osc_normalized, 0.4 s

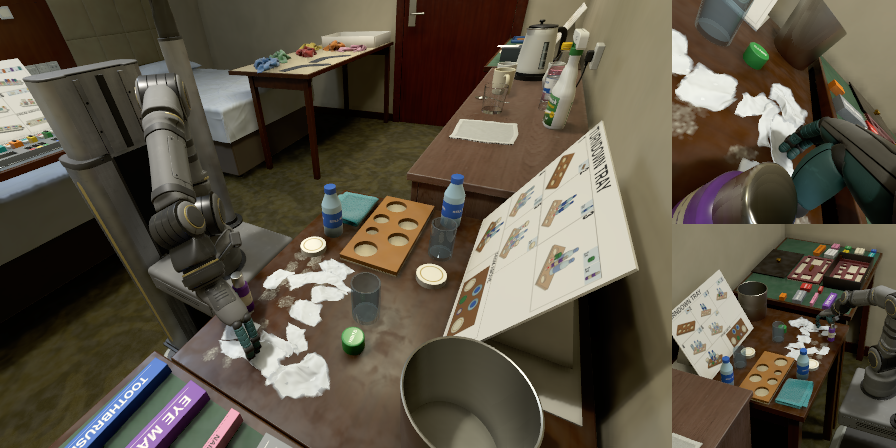R 353 -179 12, 0 0 -100, 94 -35 0, 55, tips 13 6 104, 18 73 105, 3 75 105. Base. Camera 687 -379 481, -44 69 -58, 86 50 -7

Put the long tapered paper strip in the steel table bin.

[0.000, 0.000, 0.000, 0.000, 0.000, 0.000, -0.03, 0.001, 0.038, 0.000, 0.000, -0.043, 0.000, 0.000, -0.030, -0.001, 0.000, 0.000, 0.000]
